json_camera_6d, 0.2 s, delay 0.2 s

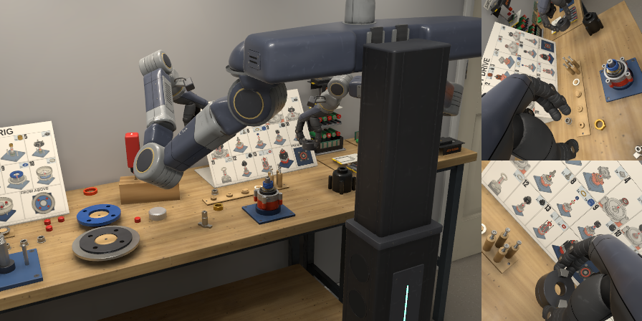R 228 -62 1788, 4 94 35, -66 -24 71, 43, tips 15 17 124, 24 75 126, 6 75 126, -10 41 57, -22 42 51. L -122 -79 1535, 3 93 36, -73 26 -63, 32, tips 15 -24 125, 24 -70 125, 6 -71 125, -10 -40 66, -21 -39 60. Base. Camera 743, -2 -93 -36
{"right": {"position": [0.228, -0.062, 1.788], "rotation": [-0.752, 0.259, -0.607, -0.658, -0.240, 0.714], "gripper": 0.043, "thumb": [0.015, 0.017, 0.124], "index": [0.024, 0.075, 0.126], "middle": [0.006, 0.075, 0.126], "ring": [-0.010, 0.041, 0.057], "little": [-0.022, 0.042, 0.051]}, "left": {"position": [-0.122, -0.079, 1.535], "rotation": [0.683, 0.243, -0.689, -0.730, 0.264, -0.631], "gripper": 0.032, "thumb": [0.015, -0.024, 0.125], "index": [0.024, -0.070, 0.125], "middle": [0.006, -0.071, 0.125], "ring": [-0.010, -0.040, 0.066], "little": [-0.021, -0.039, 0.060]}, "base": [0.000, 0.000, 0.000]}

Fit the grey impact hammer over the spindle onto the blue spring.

{"right": {"position": [0.183, -0.041, 1.731], "rotation": [-0.522, 0.317, -0.791, -0.852, -0.151, 0.502], "gripper": 0.028, "thumb": [0.016, 0.032, 0.122], "index": [0.023, 0.067, 0.125], "middle": [0.006, 0.067, 0.124], "ring": [-0.010, 0.042, 0.057], "little": [-0.022, 0.042, 0.050]}, "left": {"position": [-0.122, -0.079, 1.535], "rotation": [0.683, 0.243, -0.689, -0.730, 0.264, -0.631], "gripper": 0.032, "thumb": [0.015, -0.024, 0.125], "index": [0.024, -0.070, 0.125], "middle": [0.006, -0.071, 0.125], "ring": [-0.010, -0.040, 0.066], "little": [-0.021, -0.039, 0.059]}, "base": [0.000, 0.000, 0.000]}
